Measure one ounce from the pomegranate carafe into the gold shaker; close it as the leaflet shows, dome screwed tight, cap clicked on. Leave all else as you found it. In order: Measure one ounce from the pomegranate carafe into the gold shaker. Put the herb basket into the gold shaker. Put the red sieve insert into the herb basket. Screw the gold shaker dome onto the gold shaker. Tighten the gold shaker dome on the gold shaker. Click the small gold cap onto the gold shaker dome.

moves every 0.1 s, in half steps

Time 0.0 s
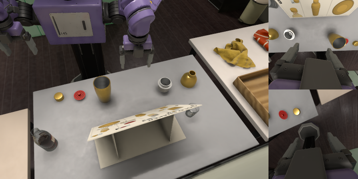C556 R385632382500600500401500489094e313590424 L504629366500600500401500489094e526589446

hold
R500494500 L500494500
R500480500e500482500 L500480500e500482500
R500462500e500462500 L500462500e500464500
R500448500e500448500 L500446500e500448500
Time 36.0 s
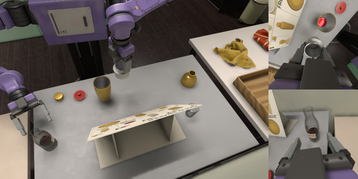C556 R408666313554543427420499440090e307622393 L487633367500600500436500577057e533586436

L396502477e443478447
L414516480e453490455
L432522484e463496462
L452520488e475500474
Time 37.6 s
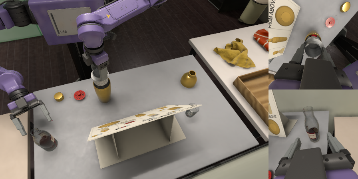C556 R408666313554543427420499440090e307622393 L467639362500600500436500577057e523585425

L502524501
L500524500
L500528500
L499532502e507518492
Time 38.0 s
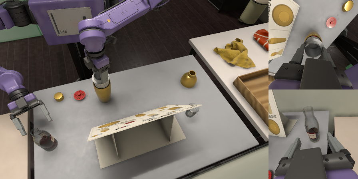C556 R408666313554543427420499440090e307622393 L468644362500600500436500577057e524586424

L499536502
L500538500
L500534500
L500526500
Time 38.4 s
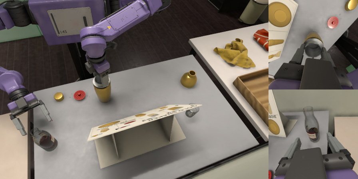C556 R408666313554543427420499440090e307622393 L467650362500600500436500577057e525589423

L500516500
L500508500
hold
hold
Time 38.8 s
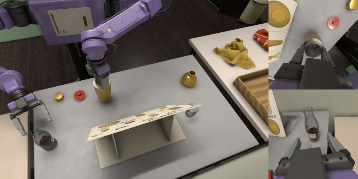C556 R408666313554543427420499440090e307622393 L467653362500600500436500577057e525590423

L500500500500500500527
L500496500
L494480500
L485464502
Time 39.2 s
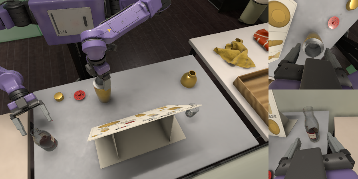C556 R408666313554543427420499440090e307622393 L467652362500600500436500577084e525589423

L459454504
L433458507500500500460e457474483
L408478508e444480471
L397506509e438490463
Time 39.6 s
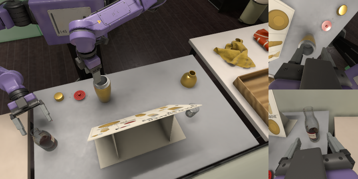C556 R408666313554543427420499440090e307622393 L457644363500600500436500577045e518585420

L402544508e439504459
L412570507e446518457
L433594507e459532456
L450606506e470540460
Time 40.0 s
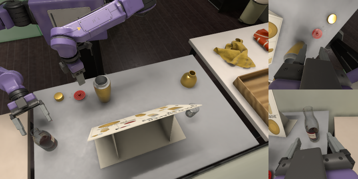C556 R408666313554543427420499440090e307622393 L442653364500600500436500577044e508587413

L467602505e479540466
L477586501e483536472
L485560502
L489538501500502500500
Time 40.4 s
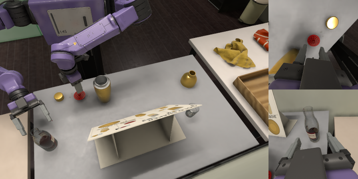C556 R408666313554543427420499440090e307622393 L436671365500600500436500577044e504593408

L496520501
hold
L500502500
hold
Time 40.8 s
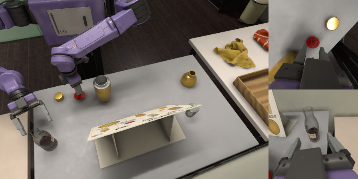C556 R408666313554543427420499440090e307622393 L435673365500600501437500577044e503594407

hold
L500506500
L500514500
L502528501
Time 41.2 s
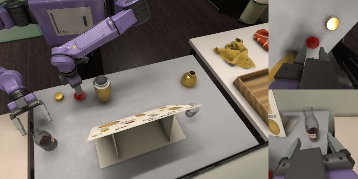C556 R408666313554543427420499440090e307622393 L435674365500600501437500577044e503595406

L502538501
L502544501e501524490
L500544500
L500534500
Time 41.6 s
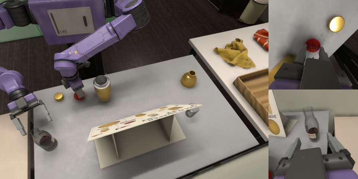C556 R408666313554543427420499440090e307622393 L435681365500600501437500577044e503598405

L500522500
hold
hold
L500500500
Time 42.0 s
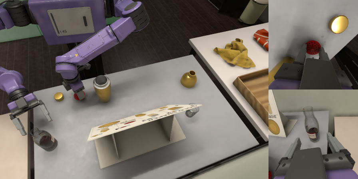C556 R408666313554543427420499440090e307622393 L435684365500600501437500577044e503600404

L500500500500500500460
L500500500500500500460
L500500500500500500462
hold
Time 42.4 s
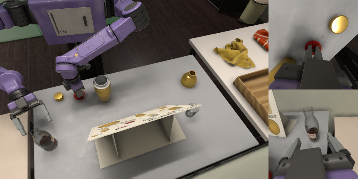C556 R408666313554543427420499440090e307622393 L435684365500600501437500577012e503600404

hold
hold
L500494500
L500484500
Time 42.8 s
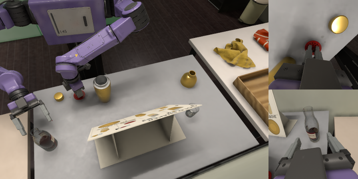C556 R408666313554543427420499440090e307622393 L435684365500600501437500577012e503599404

L502464501500494500500
L506444500500488500500
L513418500500476500500e511458524
L517396499500466500500e513446533
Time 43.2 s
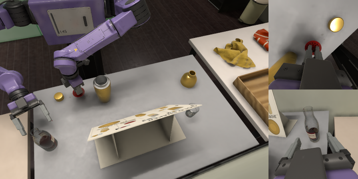C556 R408666313554543427420499440090e307622393 L436675365500600500432500573012e504594407

L523378499500454500500e512436543
L526370497500446500500e506428550
L537372496500440500500e507432554
L547380495500440500500e510440555
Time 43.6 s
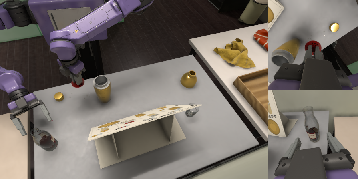C556 R408666313554543427420499440090e307622393 L441653364500600500413500549012e506582415

L564400494500440500500e519452554
L578422492502442499500e525462549
L588454491502444499500e533476543
L588480491501450498500e535488536
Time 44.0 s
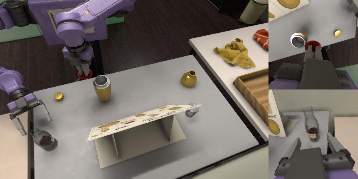C556 R408666313554543427420499440090e307622393 L453638363500600500401500515012e510575424

L580504493500458500500
L564514494500468500500
L545518497500478500500
L528516498501486498500
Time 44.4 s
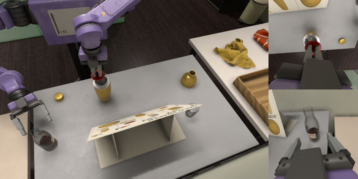C556 R408666313554543427420499440090e307622393 L466640362499600500400499492012e516575429

hold
hold
hold
L500504500
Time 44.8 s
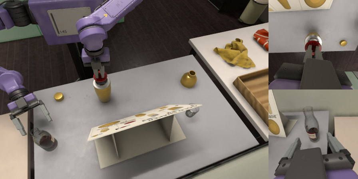C556 R408666313554543427420499440090e307622393 L467641362500600500401500489012e516575429

L500508500
L501516502
L501522502
L501526504
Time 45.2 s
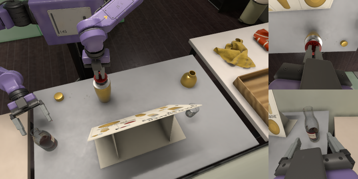C556 R408666313554543427420499440090e307622393 L467643362500600500401500489012e516576429

L499526502
L499522502
L500518500
L500512500
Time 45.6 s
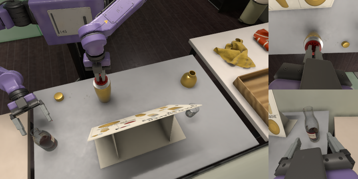C556 R408666313554543427420499440090e307622393 L467647362500600500401500489012e517577428

L500508500
hold
hold
R504490507500500500504 L499500502500500500532
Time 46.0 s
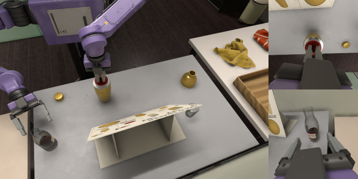C556 R408666313554543427420499440090e307622393 L467648362500600500401500489012e517577427

R512478516 L502494501
R528460533499498498500 L506476502e506498508
R541448552497498497500 L515456505e511494518
R559440574497496497500 L536440511500498500500e522492532
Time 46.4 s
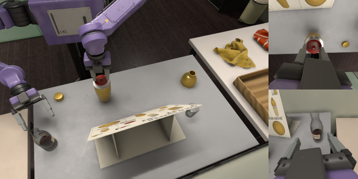C556 R412661318555542428420500440094e307621393 L468645362500600500401500489044e518577429

R570438592497496497500 L564438517500498500522
R582444604495496496500 L593450524500496500500
R588454610 L616470531
R591460613495498496500 L630494533500496500500e573528568
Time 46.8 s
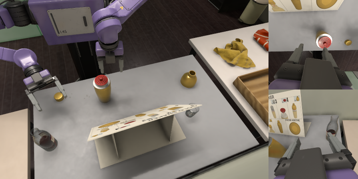C556 R425651335557539428422500438094e312618389 L482636366500600500401500488066e525576438

R591462613495496496500 L638510535e576542567
R591466615 L640524536500496500500e574552566
R587470612497496497500 L641530538501496498500e568554566
R581488604497496497500 L641534538e562560565
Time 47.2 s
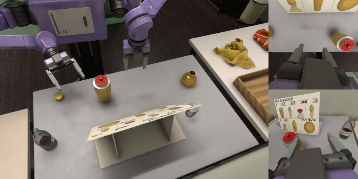C556 R439645353559536428422500437094e327613378 L504638372499600499401499486066e539584450

R572512593495496496500 L643532539501496498500e554562562
R559544576495496496500 L642534536e547566560
R549564561 L642532536501496498500e539566558
R535574544497498497500 L642534536e531564549
